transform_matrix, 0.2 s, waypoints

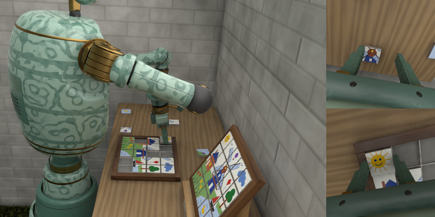R 384 -131 821, 17 -11 -98, -52 -85 0, 47. L 542 156 867, 0 0 -100, -85 53 0, 60. Base. Camera -347 -1151 1504, 52 75 -40, 83 -55 5
right matrix: 0.835 -0.522 0.173 0.384 -0.511 -0.853 -0.107 -0.131 0.203 0.001 -0.979 0.821; gripper: 0.047
left matrix: -0.531 -0.848 0.002 0.542 -0.848 0.531 -0.003 0.156 0.002 -0.003 -1.000 0.867; gripper: 0.060
base: 0.000 0.000 0.000

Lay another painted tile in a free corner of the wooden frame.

right matrix: 0.835 -0.522 0.173 0.384 -0.511 -0.853 -0.106 -0.131 0.203 0.000 -0.979 0.816; gripper: 0.042
left matrix: -0.531 -0.848 0.002 0.542 -0.848 0.531 -0.004 0.156 0.002 -0.004 -1.000 0.867
